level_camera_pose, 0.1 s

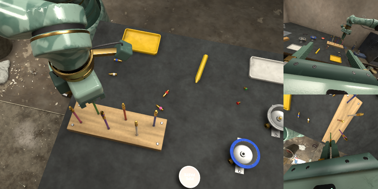R -109 485 212, 1 100 0, 47 -1 -88, 7. L 149 387 624, -19 10 -98, -98 -6 19, 110. Camera 627, 0 92 40, 100 0 0
R473621303501600500547499412007 L537597406481510402402494519110

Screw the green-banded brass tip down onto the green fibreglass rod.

R473621303501600500557499418005
